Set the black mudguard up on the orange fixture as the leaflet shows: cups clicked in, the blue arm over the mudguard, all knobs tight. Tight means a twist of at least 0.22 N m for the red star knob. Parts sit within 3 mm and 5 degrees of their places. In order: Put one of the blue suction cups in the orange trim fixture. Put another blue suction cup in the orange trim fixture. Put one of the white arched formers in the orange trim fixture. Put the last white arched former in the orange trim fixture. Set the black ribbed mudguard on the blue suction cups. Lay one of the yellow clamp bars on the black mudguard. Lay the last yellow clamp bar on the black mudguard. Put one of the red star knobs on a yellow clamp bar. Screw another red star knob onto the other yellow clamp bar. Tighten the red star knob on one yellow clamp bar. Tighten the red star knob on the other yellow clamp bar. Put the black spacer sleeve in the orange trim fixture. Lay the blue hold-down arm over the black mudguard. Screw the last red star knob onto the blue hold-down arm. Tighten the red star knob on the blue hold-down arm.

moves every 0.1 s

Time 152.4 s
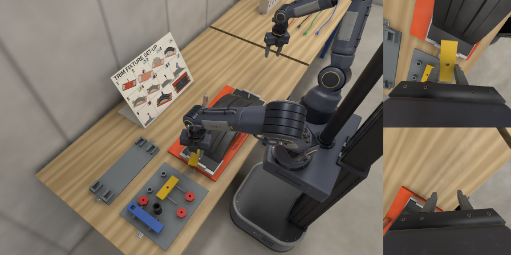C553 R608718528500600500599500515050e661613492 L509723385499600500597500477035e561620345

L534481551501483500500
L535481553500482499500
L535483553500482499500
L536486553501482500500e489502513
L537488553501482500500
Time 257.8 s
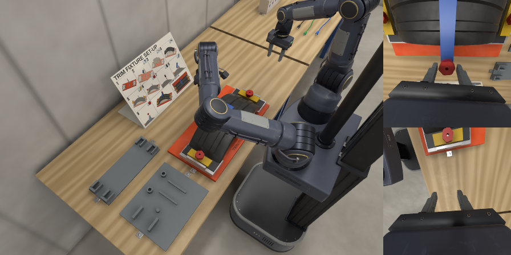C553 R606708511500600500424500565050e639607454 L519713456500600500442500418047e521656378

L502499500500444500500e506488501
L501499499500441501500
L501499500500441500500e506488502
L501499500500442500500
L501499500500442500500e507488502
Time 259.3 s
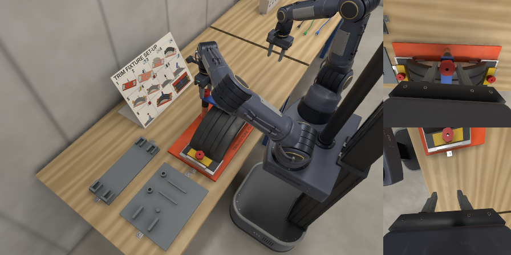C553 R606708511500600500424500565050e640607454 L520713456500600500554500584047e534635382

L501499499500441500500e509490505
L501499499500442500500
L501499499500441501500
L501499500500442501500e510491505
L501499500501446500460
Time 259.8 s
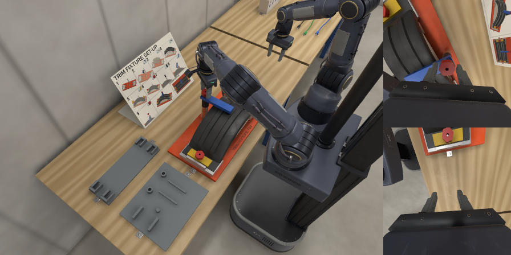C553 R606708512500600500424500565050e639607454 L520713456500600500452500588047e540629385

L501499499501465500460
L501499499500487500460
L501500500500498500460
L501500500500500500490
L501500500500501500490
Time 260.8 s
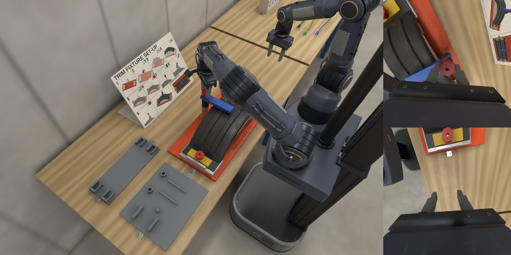C553 R606708511500600500424500565050e639607454 L520713456500600500474500596038e538631384

L501500500500558500500e488511495
L501500500500560500500
L501500500500559500500
L501500500500559500500e489513496
L501500500500559500500
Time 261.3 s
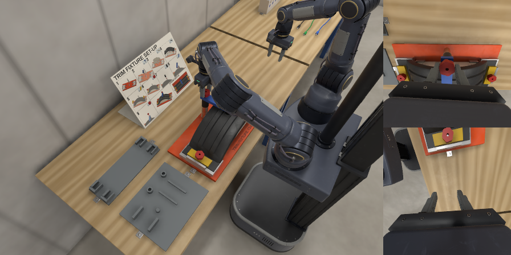C553 R606708511500600500424500565050e639607454 L520713456500600500572500569038e533636381

L501500500500558500500e489514496
L501500500500558500500
L501500500500559500500
L501500500500558500500e490515497
L501500500500558500500
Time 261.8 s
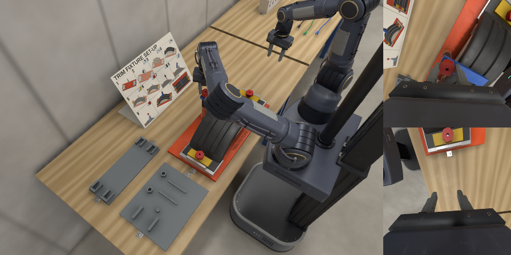C553 R606708511500600500424500565050e639607454 L520713456500600500596500471038e528643379

L501500500500559500500
L501500500500559500500e491515498
L501500500500559500500
L501500500500559500500e491516498
L501500500500558500500
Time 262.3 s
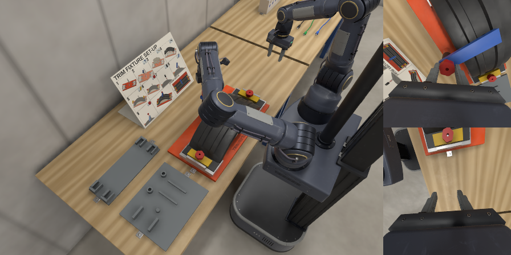C553 R606707511500600500424500565050e639607454 L520713456500600500521500402038e524650378

L501500500500560500500e492516499
L501500500500560500500
L501500500500556500500
L500500500500535500500
hold
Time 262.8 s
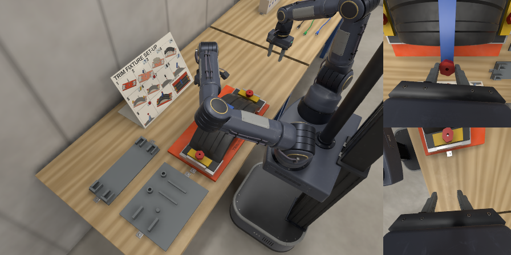C553 R606708511500600500424500565050e639607454 L520713456500600500433500426038e521656378

L501500500500502500500
Le498505500
hold
hold
L501500500500499500510
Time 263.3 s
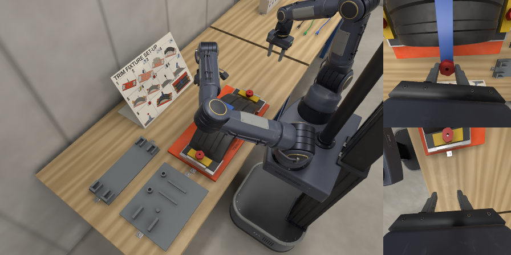C553 R606708511500600500424500565050e639607454 L520713456500600500431500427038e520657378

L501500500500499500509
hold
L501500500500500500500
L501499499500496500500
L501499499500476500500
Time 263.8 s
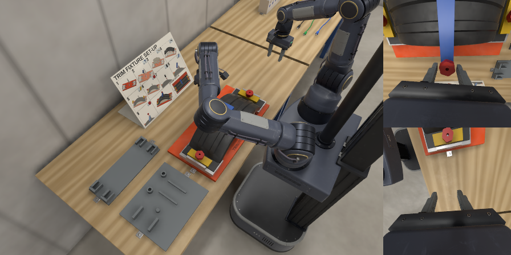C553 R606708512500600500424500565050e639607454 L520714456500600500436500423047e520657378

L501499499500455500500
L501499500500444500500e505489501
L501499500500443500500
L501499500500441500500
L501499499500441500500e507487501
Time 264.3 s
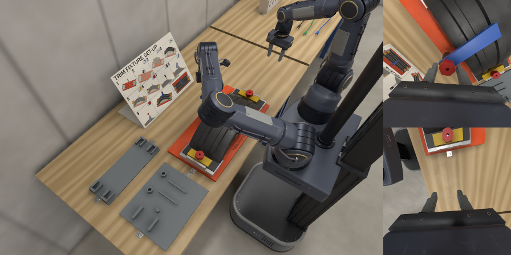C553 R606708511500600500424500565050e639607454 L520714456500600500533500405047e524650378

L501499499500441500500
L501499499500442500500
L501499500500442500500e507488503
L501499500500443500500
L501499500500441500500
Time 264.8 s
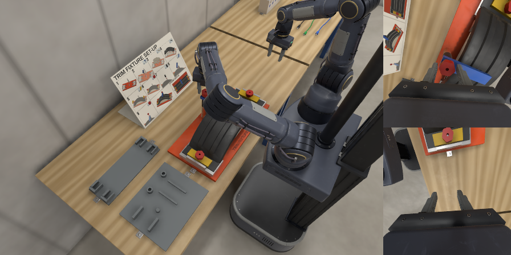C553 R606708511500600500424500565050e639607454 L520714456500600500599500483047e528643379

L501499500500440500500e509488504
L501499499500442500500
L501499499500442500500e508490504
L501499500500442500500
L501500500500441500500
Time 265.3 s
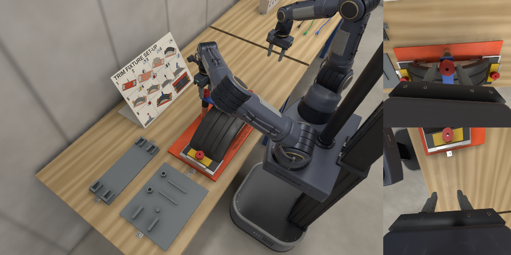C553 R606708511500600500424500565050e639607454 L520714456500600500562500579047e533636381

L501499500500442500500e509490505
L501499499500442500500
L501499499500442500500
L501499499500441500500e510491505
L501499500500441500500
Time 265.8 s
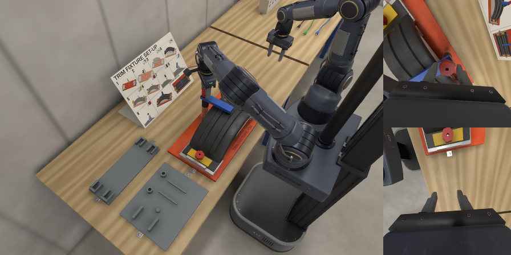C553 R606708511500600500424500565050e639607454 L520714456500600500461500592047e538631384

L501499500500445500460
L501499500500466501460
L501500499500486501460
L501499499500498500500
L501499499500500500460
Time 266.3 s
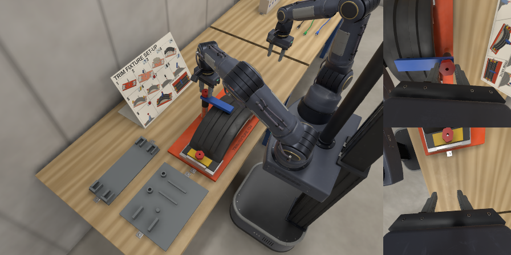C553 R606708511500600500424500565050e640607454 L520714456500600500427500568038e542628386

L500499499500500500490
L500499499500504500490
L500499499500524500490e492506496
L500499499500546500500
L500499499500556500500
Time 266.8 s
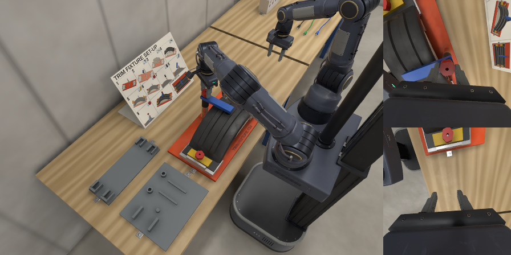C553 R606708512500600500424500565050e639607454 L520714456500600500464500593038e539630385

L500499500500558500500
L500499500500558500500e488513494
L500499500500560500500
L500499500500558500500
L500499500500559500500e488513496
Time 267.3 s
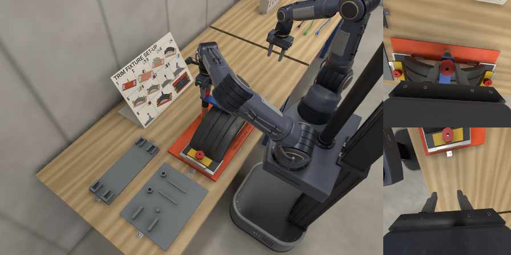C553 R606707511500600500424500565050e640607454 L520714456500600500564500577038e534635382

L500499500500559500500
L500499500500559500500
L500499500500558500500e489514498
L501499500500559500500
L501499500500559500500
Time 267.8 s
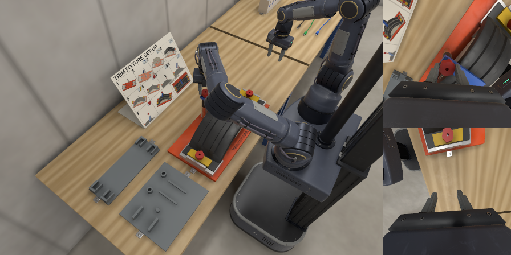C553 R606708511500600500424500565050e639607454 L520714456500600500598500482038e529642379

L501499500500559500500e490516499
L501499500500559500500
L501499500500558500500
L501499500500558500500e492515500
L501499500500558500500
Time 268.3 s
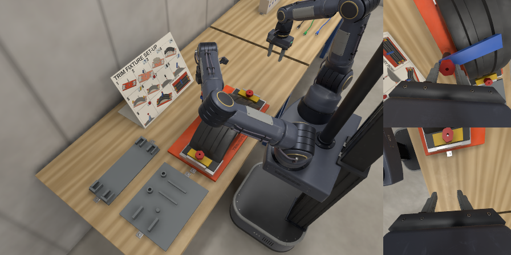C553 R606708511500600500424500565050e640607454 L520714456500600500530500405038e524649378

L501499500500558500500e492515500
L501499500500559501500
L501499500500560501500e493515500
L501499500500555500510
L501499500500534500509
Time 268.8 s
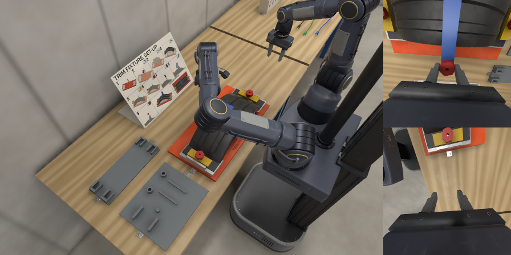C553 R606708511500600500424500565050e640607454 L520714456500600500435500424038e521656378

hold
hold
hold
L501499499500500500500
L501500499500496500500
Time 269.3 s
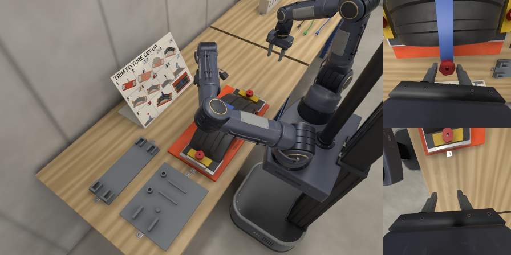C553 R606708511500600500424500565050e640607454 L520714456500600500432500427047e520657378

L501500499500476500500
L501499500500454500500e504491500
L502499500500443500500
L501499499500441501500e505489501
L501499499500441501500
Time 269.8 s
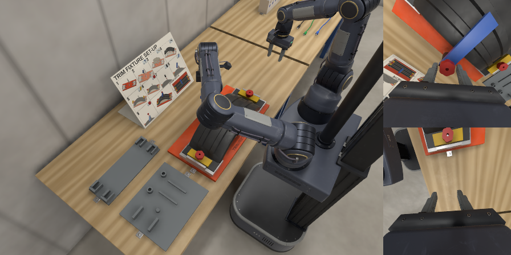C553 R606708512500600500424500565050e640607454 L520714456500600500512500401047e523652378

L501499500500442500500
L501499500500440500500e507487502
L501499500500441500500
L501499499500439500500
L501499500500439500500e509487502
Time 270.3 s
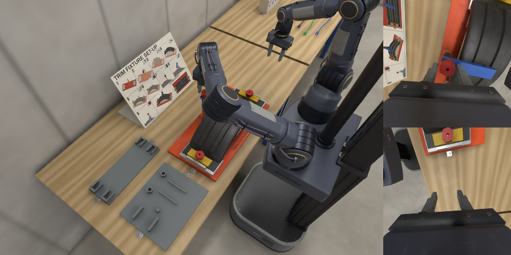C553 R606708511500600500424500565050e639607454 L520714456500600500594500465047e527644379

L501499499500440500500
L501499500500440500500
L501499500500440500500e508488503
L501499499500441500500
L501500499500441500500
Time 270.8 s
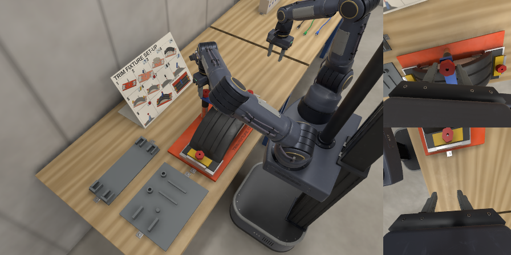C553 R606708512500600500424500565050e639607454 L519714456500600500574500567047e532637381

L501499499500441500500e509490504
L501499500500440500500
L501499500500440501500
L501499500500440501500e510490505
L501499499500440500500
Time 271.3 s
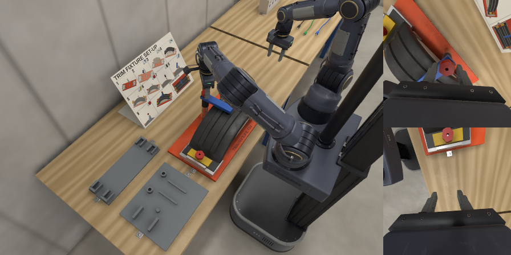C553 R606708512500600500424500565050e639607454 L520714456500600500474500597047e537631384

L501499499501440500500
L501499500500441500500
L501499500500441500500e509493506
L501499499500444500500
L501499499500464501500
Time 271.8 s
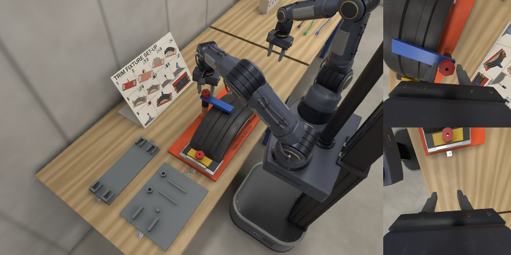C553 R606708512500600500424500565050e639607454 L520714456500600500404500527047e543627387

L501499500500487501500
L501500499500498500500
hold
L501499499500501500460
L501499500500500500460
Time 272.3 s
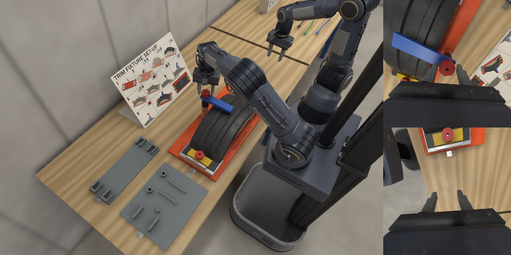C553 R606708512500600500424500565050e639607454 L520714456500600500403500523047e544626387

L501499500500500500460
L501500500500500500460
L501499499500500500490
L501499499500500500490
L501499499500504500490
L501500499500525500500
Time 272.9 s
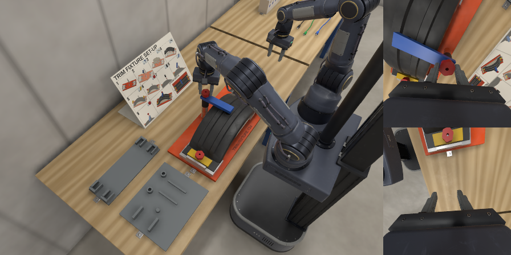C553 R606708512500600500424500565050e639607454 L520714456500600500403500525038e544626387

L501500499500547500500e489508494
L501500499500557500500
L500500499500559500500
L500500500500560500500e488511494
L500500500500559500500
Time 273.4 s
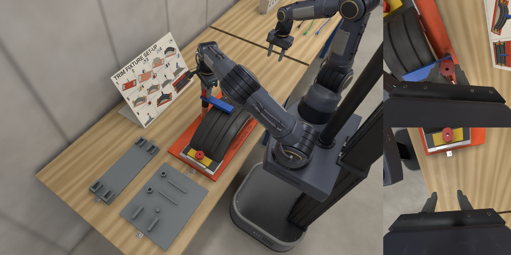C553 R606708512500600500424500565050e639607454 L520714456500600500466500594038e538631384

L500500500500561500500
L500500500500559500500e489513494
L500500500500560500500
L500500500500561500500
L500500500500559500500e488513496
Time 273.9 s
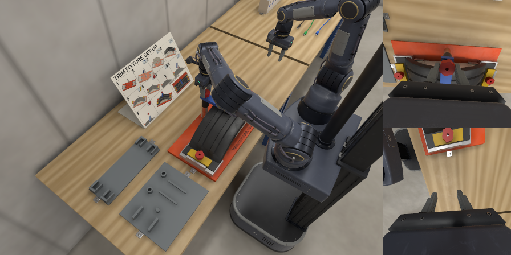C553 R606707511500600500424500565050e640607454 L520714456500600500568500573038e533636381

L500500500500561500500
L500500500500561500500
L501500500500560500500e489516497
L501500500500559500500
L501500500500561500500
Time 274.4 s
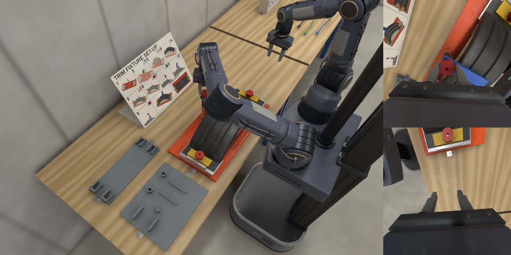C553 R606708511500600500424500565050e639607454 L520714456500600500596500472038e527644379

L501500500500559500500e491515499
L501500500500561500500
L501500500500559500500e491516500
L501500500500559500500
L501500500500550500500
